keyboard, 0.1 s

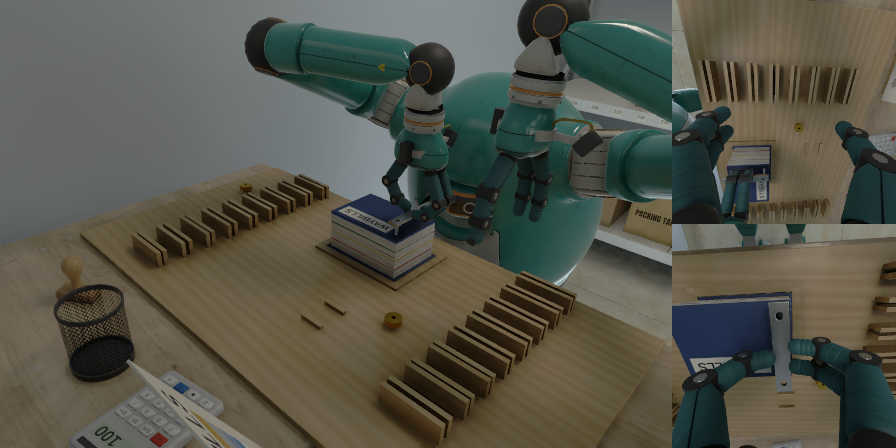R 137 396 767, 0 100 0, 71 0 -71, 12, tips 0 -17 130, 12 12 131, -12 12 131. L 218 307 585, -7 99 -7, -70 -10 -70, 116, tips 0 67 146, 12 -66 147, -12 -66 147. Base. Camera 512, 1 48 88, 100 -2 0

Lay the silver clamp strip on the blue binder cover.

R> x12
